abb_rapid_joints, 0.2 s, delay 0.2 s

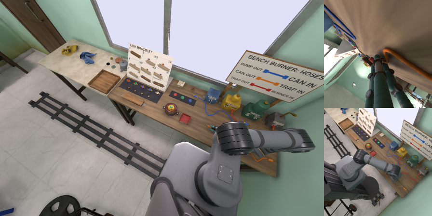R joints -4 65 94 88 -115 -75 110, 432 1 21, 22 88 -42, -11 -41 -91, 17. Torso joints 858. Base. Head 28 62. Camera -3 199 873, 42 22 -88, 47 -88 0
MoveAbsJ [-4.5,65.4,94.1,87.9,-115.4,-75.1,109.8], vmax, fine, tool0;
g_MoveTo 17.4;
Set_torso [857.7];
Set_base [0.0,0.0,0.0];
Set_head [28.0,61.7];

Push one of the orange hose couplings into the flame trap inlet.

MoveAbsJ [-5.1,66.3,92.2,90.2,-115.2,-74.6,109.3], vmax, fine, tool0;
g_MoveTo 0.0;
Set_head [28.1,61.7];
